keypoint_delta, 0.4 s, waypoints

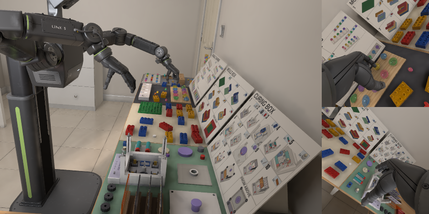R -131 270 849, 0 100 0, 100 0 -2, 81, tips 13 -10 103, 18 89 104, 3 90 105, -11 90 102, -24 88 86. L 106 413 1500, -1 100 0, -94 -1 33, 31, tips 13 -10 105, 13 -69 105, 5 -37 62, -8 -34 56, -18 -33 50. Base. Camera 515, 3 36 93, 100 -8 0

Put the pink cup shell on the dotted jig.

R500500500499500500499500500 L524523496499501502507500499t500500500i500500500m500500501r500500500l500500500 B500500500
